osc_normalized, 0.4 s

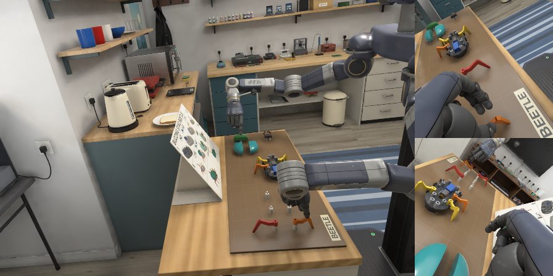R 598 -201 941, 0 25 -97, 0 97 25, 62, tips 15 -6 124, 15 99 125, 6 44 74, -10 40 66, -22 39 59. L 444 332 900, -26 0 -97, -1 100 0, 18, tips 15 -30 125, 23 -63 125, 6 -64 126, -10 -40 66, -22 -39 60. Base. Camera 643 1006 1480, 8 -90 -42, -99 -4 -12

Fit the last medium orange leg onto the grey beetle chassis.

[0.000, 0.000, 0.000, 0.000, 0.000, 0.000, -0.30, 0.000, 0.000, 0.000, 0.000, 0.000, 0.000, 0.000, 0.000, 0.000, 0.000, 0.000, 0.000, 0.000, 0.000, 0.000, -0.002, 0.001, -0.128, 0.000, 0.001, -0.014, 0.62, 0.000, 0.000, 0.000, 0.000, 0.000, 0.000, 0.000, 0.000, 0.000, 0.000, 0.000, 0.000, 0.000, 0.000, 0.000, 0.000, 0.000, 0.000]
